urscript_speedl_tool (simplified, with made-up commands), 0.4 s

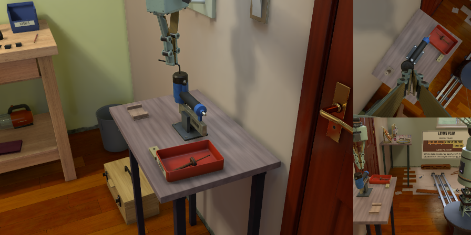R -31 419 1173, 3 100 -1, -63 1 -78, 3. Base. Camera 672, -2 48 88, 100 3 0

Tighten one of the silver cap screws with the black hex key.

speedl(in_tool([0.022, -0.009, 0.009, -0.09, -0.04, -0.05]), a=5)
rq_move(255)
set_base([0.000, 0.000, 0.000])
